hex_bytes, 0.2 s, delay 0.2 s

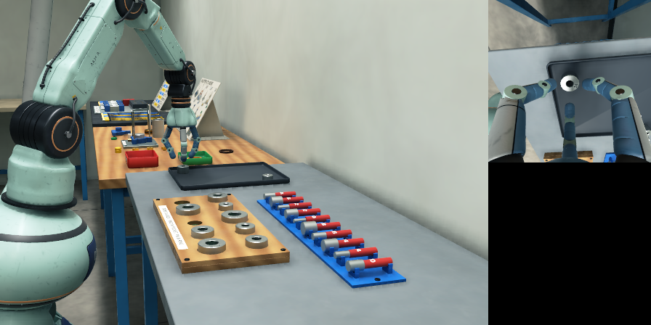R -190 332 1698, 1 100 -1, 95 -1 -32, 46, tips 0 -31 146, 27 15 146, -27 16 146. Base. Camera 380, 0 20 98, 100 0 0

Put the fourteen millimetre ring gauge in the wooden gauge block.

8067FC85A800800800ACA800800800800800800800800800800800800
